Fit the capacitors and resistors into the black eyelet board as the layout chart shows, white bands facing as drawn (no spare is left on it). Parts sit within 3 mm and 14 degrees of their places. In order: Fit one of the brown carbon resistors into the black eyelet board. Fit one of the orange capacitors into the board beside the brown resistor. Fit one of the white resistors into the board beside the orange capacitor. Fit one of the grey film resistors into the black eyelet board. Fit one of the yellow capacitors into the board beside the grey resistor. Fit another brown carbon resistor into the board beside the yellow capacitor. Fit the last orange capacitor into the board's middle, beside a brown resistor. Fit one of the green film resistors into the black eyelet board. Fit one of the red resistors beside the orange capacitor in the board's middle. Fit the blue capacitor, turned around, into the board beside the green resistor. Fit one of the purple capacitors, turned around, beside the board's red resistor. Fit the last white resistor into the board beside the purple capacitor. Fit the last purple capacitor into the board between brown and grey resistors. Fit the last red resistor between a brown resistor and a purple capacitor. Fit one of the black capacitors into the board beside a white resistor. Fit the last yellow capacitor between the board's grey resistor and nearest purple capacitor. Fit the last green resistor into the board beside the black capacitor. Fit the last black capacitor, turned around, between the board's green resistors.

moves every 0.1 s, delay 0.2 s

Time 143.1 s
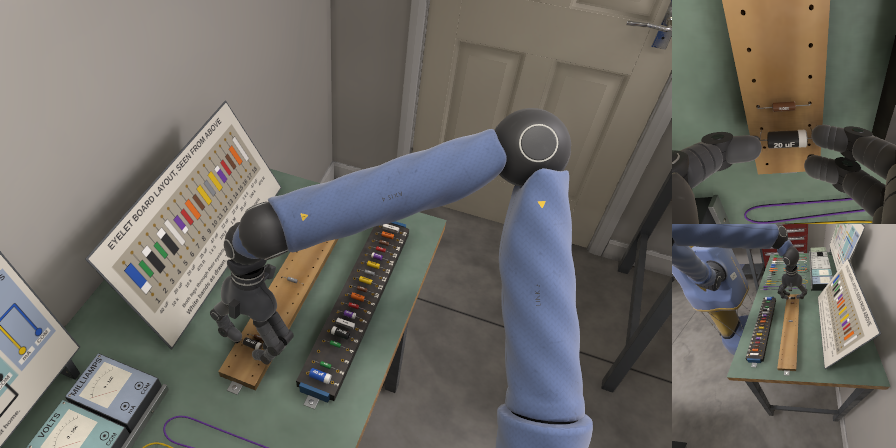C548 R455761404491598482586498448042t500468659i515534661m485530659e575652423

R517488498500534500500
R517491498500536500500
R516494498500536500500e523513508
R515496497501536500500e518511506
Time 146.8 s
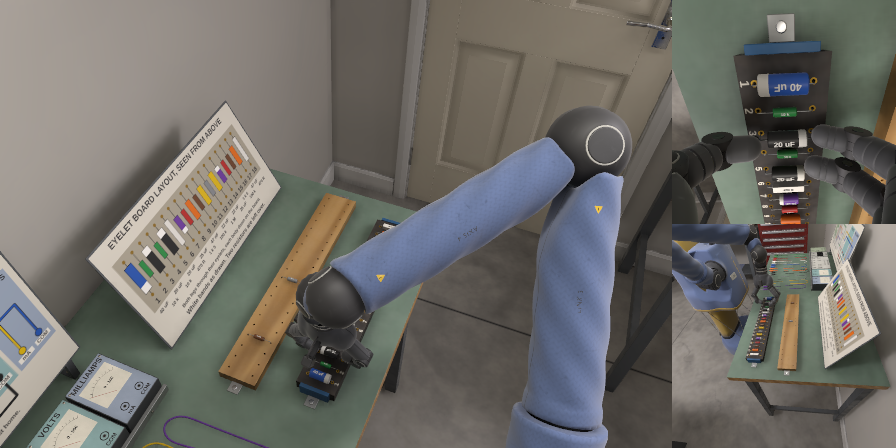C548 R496764402506598520412496548042t500468659i515534661m485530659e590646416

hold
hold
hold
Rt500502499i500494497
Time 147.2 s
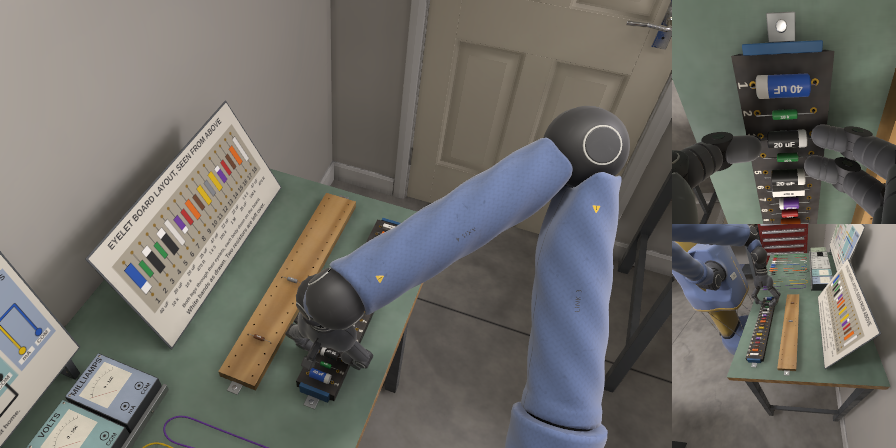C548 R496765402506598520412496548042t500468659i515534661m485530659e590647417

Ri500496498
Rt500501500i500499500
Rt500499500i500501502m500501500
Rt500498500i500503504m500502500
hold
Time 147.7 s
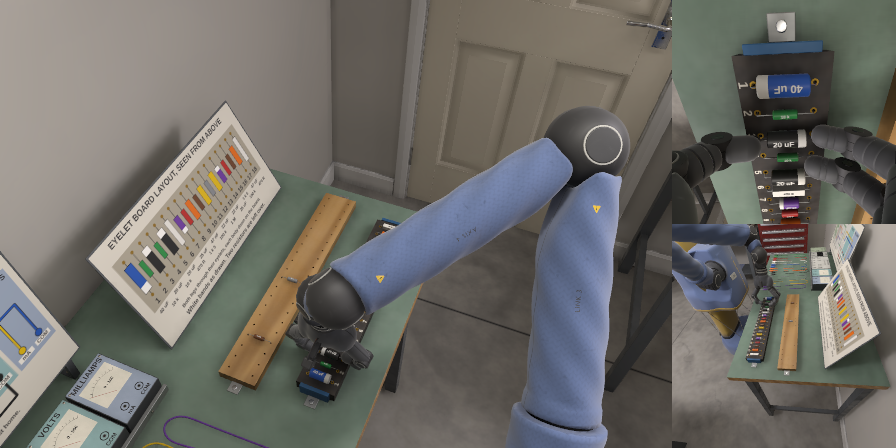C548 R496765402506598519412496548042t500468659i515534661m485530659e590647417

Rt500497500i500501500m500503500
Ri500500499
hold
hold
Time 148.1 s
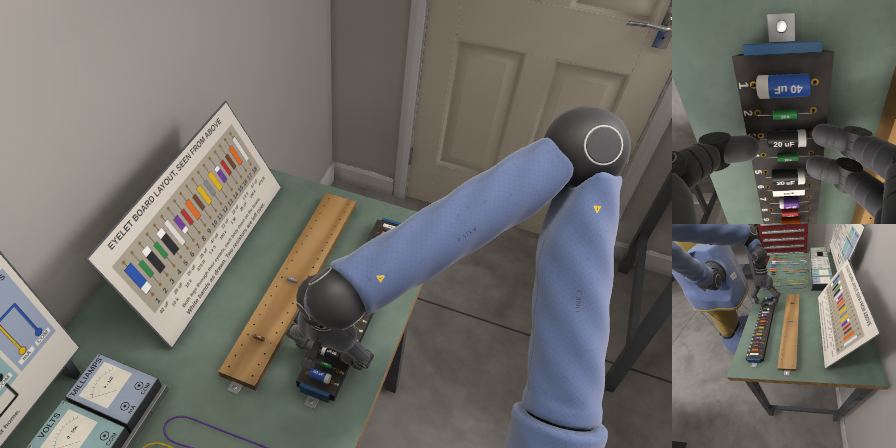C548 R496765402506598520412496548047t500465659i515536663m485533659e590647417

Ri500499498
Rm500500501
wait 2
R500494499
R500488499
